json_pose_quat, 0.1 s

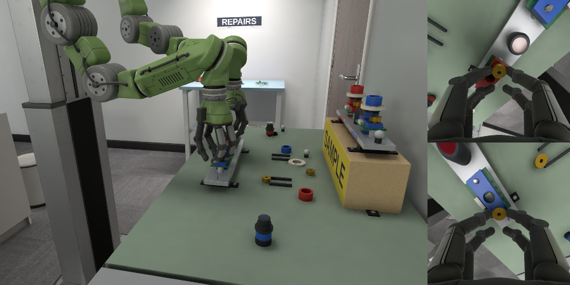R 492 -231 83, 0 -1 -100, 83 -55 0, 20, tips 18 -17 146, 18 19 147, -18 15 146, -18 -15 146. L 495 -34 84, -7 11 -99, -83 -56 0, 21, tips 19 18 147, 18 -18 147, -18 -15 145, -18 15 145. Base. Camera 647 -929 366, -21 92 -33, 98 21 -2
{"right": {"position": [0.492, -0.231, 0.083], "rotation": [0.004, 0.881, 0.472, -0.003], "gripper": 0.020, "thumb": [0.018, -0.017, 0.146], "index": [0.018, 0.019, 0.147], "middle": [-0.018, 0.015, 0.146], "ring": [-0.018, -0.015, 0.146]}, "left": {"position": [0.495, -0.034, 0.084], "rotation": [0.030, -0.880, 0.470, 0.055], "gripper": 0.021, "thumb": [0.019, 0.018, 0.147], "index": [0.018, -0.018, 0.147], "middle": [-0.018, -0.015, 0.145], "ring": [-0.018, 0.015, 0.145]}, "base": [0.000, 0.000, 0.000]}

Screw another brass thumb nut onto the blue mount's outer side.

{"right": {"position": [0.489, -0.228, 0.083], "rotation": [0.005, 0.927, 0.375, -0.010], "gripper": 0.005, "thumb": [0.018, -0.013, 0.145], "index": [0.018, 0.012, 0.145], "middle": [-0.018, 0.011, 0.145], "ring": [-0.018, -0.012, 0.145]}, "left": {"position": [0.497, -0.032, 0.084], "rotation": [0.036, -0.824, 0.562, 0.052], "gripper": 0.005, "thumb": [0.019, 0.014, 0.146], "index": [0.018, -0.014, 0.145], "middle": [-0.018, -0.012, 0.145], "ring": [-0.018, 0.013, 0.145]}}
